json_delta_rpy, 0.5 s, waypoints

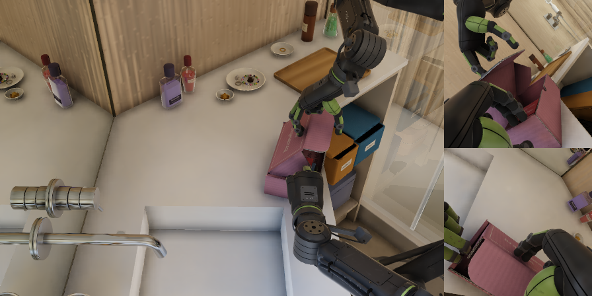R 385 -10 1015, -22 2 -98, 97 -11 -22, 71, tips 15 4 124, 24 90 125, 7 90 125, -10 40 66, -22 39 59. L 396 89 912, 9 -63 -77, -6 77 -64, 27, tips 15 -26 124, 24 -66 125, 6 -68 126, -10 -40 66, -21 -39 60. Base. Camera 456 831 1715, 13 -72 -68, -98 -18 0

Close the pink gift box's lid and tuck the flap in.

{"right": {"position": {"x": 3.1, "y": -0.5, "z": -6.5}, "rotation": {"roll": 0.0, "pitch": 0.3, "yaw": 0.0}, "grip": 0.71, "thumb": {"thumb_x": 0.3, "thumb_y": 0.4, "thumb_z": -0.1}, "index": {"index_x": 0.1, "index_y": -3.0, "index_z": 0.0}, "middle": {"middle_x": -1.1, "middle_y": -4.1, "middle_z": 0.0}, "ring": {"ring_x": 0.0, "ring_y": 0.2, "ring_z": 0.1}, "little": {"little_x": 0.5, "little_y": 0.0, "little_z": -0.3}}, "left": {"position": {"x": 1.2, "y": 1.1, "z": -16.2}, "rotation": {"roll": 2.1, "pitch": 0.8, "yaw": 0.6}, "grip": 0.12, "thumb": {"thumb_x": 0.2, "thumb_y": 0.0, "thumb_z": 0.0}, "index": {"index_x": -0.2, "index_y": 2.8, "index_z": -1.1}, "middle": {"middle_x": -0.2, "middle_y": 14.9, "middle_z": -2.9}, "ring": {"ring_x": -0.1, "ring_y": -0.1, "ring_z": -0.1}, "little": {"little_x": 0.7, "little_y": 0.1, "little_z": 0.0}}, "base": {"forward": 0.1, "left": 0.0, "turn_left": 0.0}}
